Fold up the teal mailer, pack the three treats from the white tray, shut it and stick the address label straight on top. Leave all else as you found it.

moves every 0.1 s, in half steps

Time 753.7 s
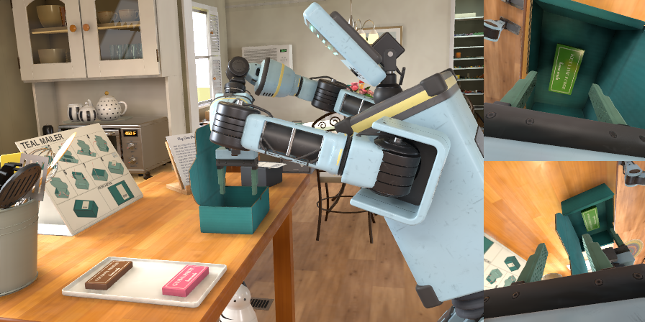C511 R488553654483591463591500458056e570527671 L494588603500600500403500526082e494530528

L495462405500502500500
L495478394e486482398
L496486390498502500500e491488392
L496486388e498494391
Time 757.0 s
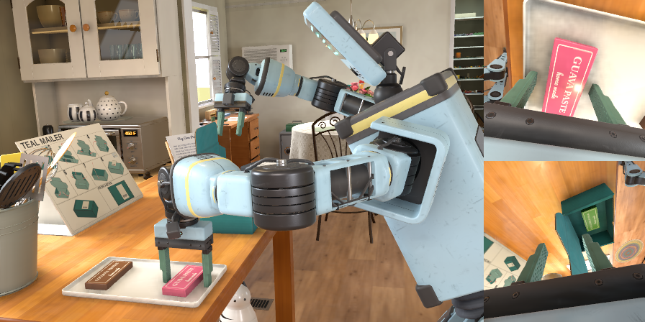C511 R488553654483592463591500458056e570527671 L467609503501600500406500533082e513547441

L500504500500500500460
L500504500500500500460
L500504500500500500469
hold
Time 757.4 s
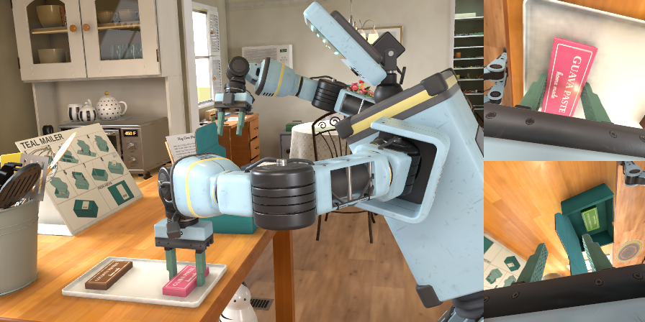C511 R488553654483592463591500458056e570527671 L467609503501600500406500533052e513547441

hold
hold
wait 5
L500482498
L500456500
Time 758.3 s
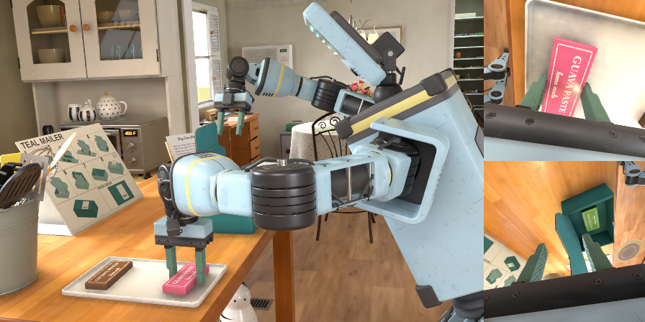C511 R487553654483592463591500458056e570527671 L467608503501600500406501533052e513547441

L504426511
L513410525
L528422551
L539446574498498500500e472470535
